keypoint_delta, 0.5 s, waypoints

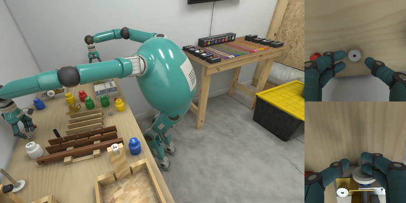R -524 520 1308, -2 100 2, 93 1 36, 19, tips 0 -19 146, 12 18 147, -12 18 146. L -674 540 563, 0 100 -1, 22 -1 -98, 34, tips 0 26 145, 12 -25 146, -12 -25 147. Base. Camera 1443, -4 57 82, 100 7 0

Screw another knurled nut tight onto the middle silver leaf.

R500500500496500498504500501t500500500i500501500m500500501 L501524501498500506500499497t500500500i500501500m500500500 B500500500
